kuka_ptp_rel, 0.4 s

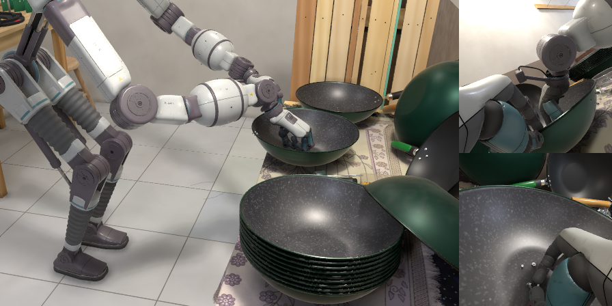R joints 64 9 -54 74 1 -64 79, 812 82 562, 7 25 -97, 94 -34 -2, 0, tips 24 42 133, 27 70 136, 8 54 85. L joints 42 51 -41 97 -22 13 66, 699 195 656, 49 -46 -74, -54 51 -67, 0, tips 22 -54 151, 29 -71 153, 6 -72 154. Torso joints 393. Base. Camera 923 -1478 1347, -20 87 -46, 97 23 2

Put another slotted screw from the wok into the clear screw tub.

R: PTP_REL {A1 1.41, A2 4.32, A3 0.24, A4 7.97, A5 3.58, A6 -4.99, A7 -4.80}
L: PTP_REL {A1 0.05, A2 0.01, A3 -0.05, A4 0.01, A5 -0.01, A6 -0.03, A7 0.03}
